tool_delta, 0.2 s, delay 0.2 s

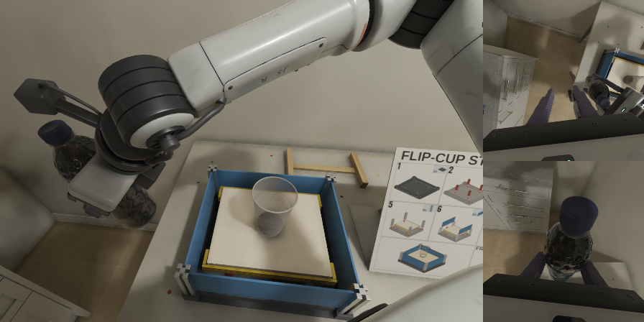R -226 291 236, -57 78 26, 26 -13 96, 68. L -352 122 237, 0 100 0, 95 0 31, 50. Base. Head -23 43. Camera 1349, 0 68 73, 100 0 0

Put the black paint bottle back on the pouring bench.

R499500496500500500494 L498502498500500500500 B516501519
